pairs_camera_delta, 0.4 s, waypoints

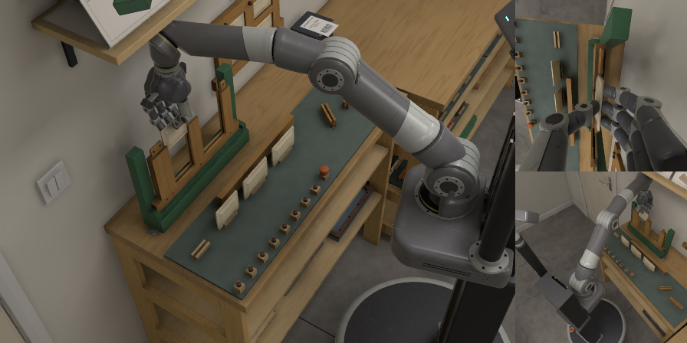R -224 -135 1743, -4 62 78, -84 -45 32, 0, tips 0 -14 175, 30 10 178, 0 9 178, -30 9 178. Base. Camera 1505, -5 -66 -75

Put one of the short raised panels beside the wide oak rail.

position x=+4 y=+56 z=+62 thumb thumb_x=+0 thumb_y=+21 thumb_z=-11 index index_x=+0 index_y=-9 index_z=-4 middle middle_x=+0 middle_y=-12 middle_z=-5 ring ring_x=+0 ring_y=-11 ring_z=-5 | base forward=+0 left=+0 turn_left=+0.0
